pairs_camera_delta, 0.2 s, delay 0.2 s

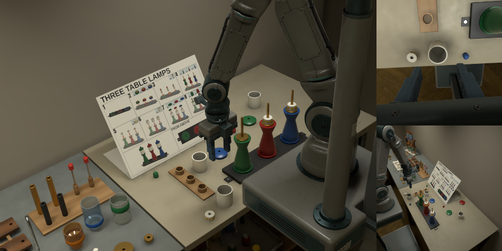R 93 78 1495, 8 82 57, 76 -42 50, 50. Base. Camera 1899, -7 -82 -57

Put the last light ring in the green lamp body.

position x=-26 y=+99 z=-10 rotation rx=+0.1 ry=+1.8 rz=+1.7 | base forward=+0 left=+0 turn_left=+0.0
